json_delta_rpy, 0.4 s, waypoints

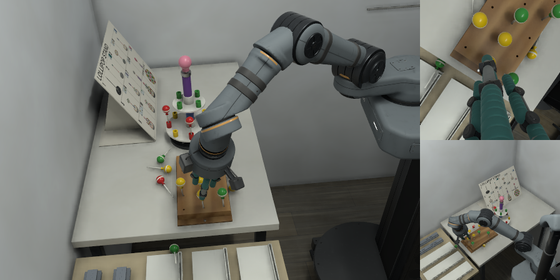R 606 242 129, 17 -32 -93, -8 -95 31, 36. Base. Camera 522 1007 906, 6 -77 -63, -100 -4 -4

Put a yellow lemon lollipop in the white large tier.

{"arm": {"position": {"x": 9.4, "y": -16.7, "z": -44.9}, "rotation": {"roll": -0.2, "pitch": 0.1, "yaw": 0.4}}, "base": {"forward": 0.0, "left": -0.1, "turn_left": 0.0}}
